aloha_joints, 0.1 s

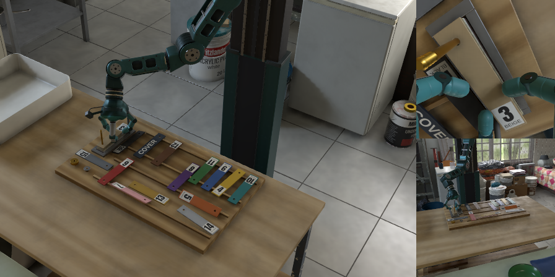R joints 48 24 61 39 -76 100, 427 -290 48, -1 0 -100, -91 -42 0, 41, tips 0 -30 136, 26 15 136, -23 13 136. Torso joints 841. Base. Camera 1652 707 1326, -69 -35 -64, -48 88 3
[0.845, 0.419, 1.063, 0.686, -1.319, 1.746, 0.28, 0.000, -0.030, 0.136, 0.026, 0.015, 0.136, -0.023, 0.013, 0.136, 0.841, 0.000, 0.000, 0.000]

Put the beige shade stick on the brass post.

[0.842, 0.425, 1.017, 0.692, -1.279, 1.727, 0.27, 0.000, -0.031, 0.137, 0.024, 0.014, 0.136, -0.024, 0.014, 0.136, 0.841, 0.000, 0.000, 0.000]
